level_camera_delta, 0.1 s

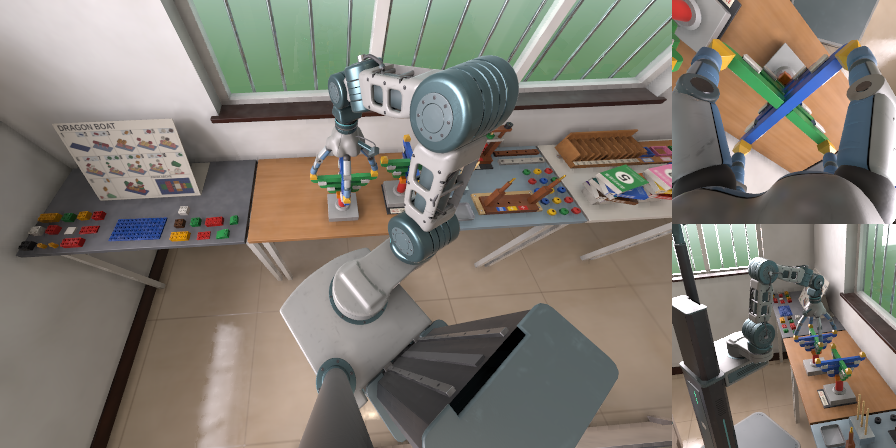R 27 553 511, 0 100 1, -100 0 -7, 160, tips 0 -100 155, 100 0 155, 0 100 155, -100 0 155. Base. Head -36 61. Camera 1530, 0 87 48, 100 0 0

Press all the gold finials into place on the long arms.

R500505500499500500500t500502501i493500503m500494502r503500501 B500500500
